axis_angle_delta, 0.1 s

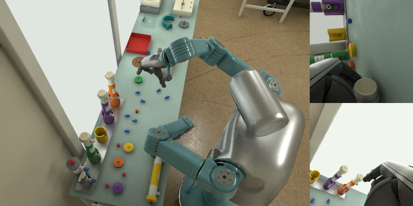R 494 56 501, 0 0 -100, 100 0 0, 72, tips 15 -12 123, 16 105 124, 6 44 74. L 381 146 28, -26 72 -64, -94 -35 0, 34, tips 15 -21 124, 21 -72 125, 4 -68 125. Base. Camera 174 581 1254, 27 -48 -83, -85 -53 3

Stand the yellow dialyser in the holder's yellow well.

right position: 0.0 0.0 0.0; thumb: 0.0 0.0 0.0; index: 0.0 0.0 0.0; middle: 0.0 0.0 0.0
left position: 0.0 0.0 0.0; gripper: 1.8; thumb: 0.3 -3.3 -1.1; index: 0.0 2.1 -0.6; middle: 0.0 1.3 -0.5
